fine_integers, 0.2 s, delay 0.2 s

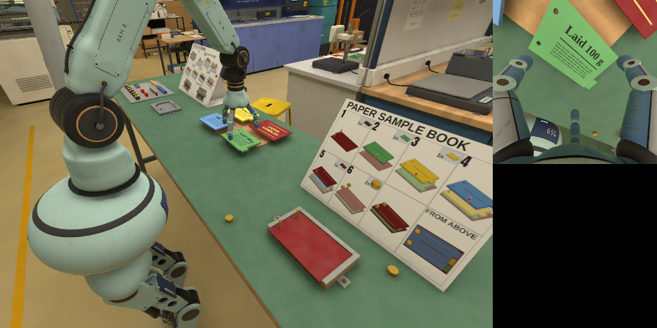R 424 147 100, -1 0 -100, 25 -97 -1, 135, tips 0 -76 146, 65 38 147, -65 38 147. Base. Camera 66 -624 527, 37 73 -58, 88 -47 -2
42447,14690,10045,-31103,-3994,135,13519,0,-7564,14642,6518,3825,14702,-6516,3828,14703,0,0,0

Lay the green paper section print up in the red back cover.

43713,18528,6810,-31273,-1415,-56,13530,0,-7575,14639,6546,3845,14692,-6544,3848,14693,-8,-2,0
